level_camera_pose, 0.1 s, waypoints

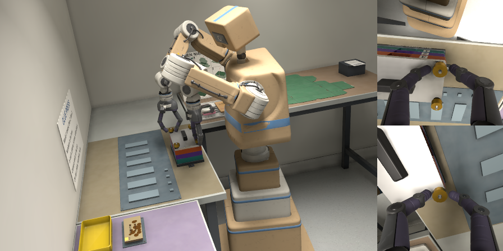R -171 713 1672, 0 100 0, -97 0 24, 30, tips 0 -24 146, 0 23 147. L -51 713 1521, 0 100 0, 30 0 -95, 31, tips 0 24 146, 0 -24 147. Base. Camera 810, -5 39 92, 99 12 0
R457678668500600500403500524030t500500500i500500500 L487678630500600500530500405031t500500500i500500500 B500500500

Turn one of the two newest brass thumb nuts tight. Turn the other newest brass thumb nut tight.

R457678668500600500401500515030 Lt500499500
